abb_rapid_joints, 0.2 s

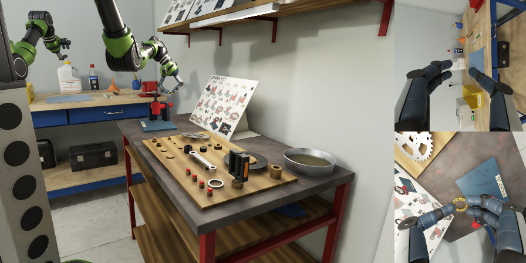R joints -10 24 80 -43 -100 -100, 618 -206 1042, 1 -4 -100, -19 98 -4, 16, tips 0 -16 128, 12 17 131, -12 18 131. L joints 20 8 124 0 -99 0, 611 413 1241, 89 33 -30, -29 -10 -95, 30, tips 0 24 145, 12 -23 146, -12 -23 146. Torso joints 802. Base. Camera -504 -705 1223, 91 29 -30, 31 -95 1
T_ROB_R: MoveAbsJ [-10.0,24.1,79.9,-42.9,-99.9,-100.0], vmax, fine, tool0;
T_ROB_R: g_MoveTo 16.2;
T_ROB_R: Set_thumb [0.0,-16.0,128.5];
T_ROB_R: Set_index [11.5,17.1,130.8];
T_ROB_R: Set_middle [-11.5,17.5,130.7];
T_ROB_L: MoveAbsJ [19.9,7.9,123.8,-0.2,-99.3,-0.1], vmax, fine, tool0;
T_ROB_L: g_MoveTo 29.7;
T_ROB_L: Set_thumb [0.0,24.0,145.5];
T_ROB_L: Set_index [11.5,-22.9,146.1];
T_ROB_L: Set_middle [-11.5,-22.9,146.1];
Set_torso [802.3];
Set_base [0.0,0.0,0.0];

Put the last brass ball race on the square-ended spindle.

T_ROB_R: MoveAbsJ [-15.8,31.5,70.9,-43.3,-101.5,-95.1], vmax, fine, tool0;
T_ROB_R: g_MoveTo 1.7;
T_ROB_R: Set_thumb [0.0,-9.3,124.7];
T_ROB_R: Set_index [11.5,12.5,128.7];
T_ROB_R: Set_middle [-11.5,12.5,128.4];
T_ROB_L: MoveAbsJ [20.0,7.9,123.9,-0.1,-99.3,-0.2], vmax, fine, tool0;
T_ROB_L: g_MoveTo 30.2;
T_ROB_L: Set_thumb [0.0,23.6,145.4];
T_ROB_L: Set_index [11.5,-23.2,146.2];
T_ROB_L: Set_middle [-11.5,-23.2,146.2];
Set_base [-0.1,-0.1,0.0];
